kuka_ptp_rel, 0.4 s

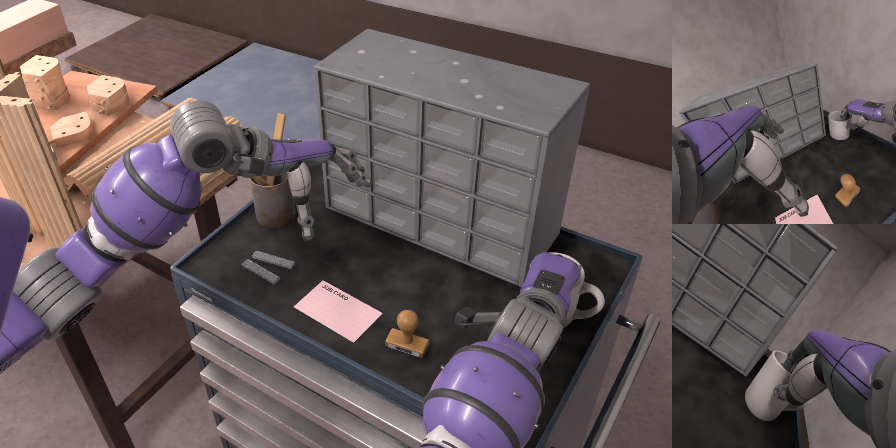R joints 101 21 -49 28 64 -26 -13, 833 -272 77, 51 5 -86, 85 9 52, 3, tips 15 35 124, 21 54 125, 4 52 124, -12 64 121. L joints 104 9 -36 67 45 -78 32, 693 1 228, 14 -37 -92, -97 15 -21, 96, tips 15 12 123, 21 -106 124, 4 -106 125, -13 -107 122. Torso joints 440. Camera 103 -458 831, 60 47 -65, 58 -82 -6

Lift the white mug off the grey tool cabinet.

R: PTP_REL {A1 -0.12, A2 0.19, A3 -0.12, A4 0.47, A5 -0.33, A6 -0.07, A7 0.54}
R: GRIP(0.0)
R: SET_thumb({thumb_x 2.2, thumb_y 16.0, thumb_z -11.6})
R: SET_index({index_x -0.6, index_y -9.3, index_z -5.6})
R: SET_middle({middle_x 1.0, middle_y -5.0, middle_z -2.4})
R: SET_ring({ring_x 0.0, ring_y -3.9, ring_z -1.0})
L: PTP_REL {A1 -0.04, A2 0.05, A3 0.01, A4 0.15, A5 0.00, A6 -0.06, A7 0.06}
